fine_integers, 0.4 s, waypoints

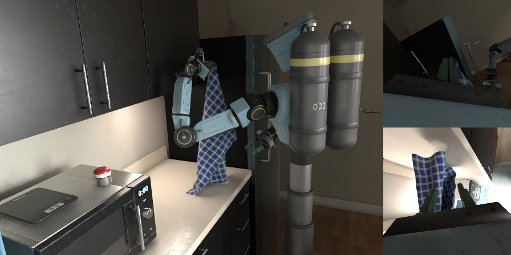R 298 109 1099, 0 87 -49, -92 -19 -33, 50. L 297 322 1589, 57 -82 5, -62 -47 -63, 2. Camera -1141 861 1678, 93 -27 -26, -30 -95 -7
29767,10904,109857,-18018,12067,6994,5004,29692,32193,158874,13837,-14928,21169,176

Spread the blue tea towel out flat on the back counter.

29817,10945,107479,-16617,14535,8196,5004,28990,32764,161787,12033,-13435,22594,265
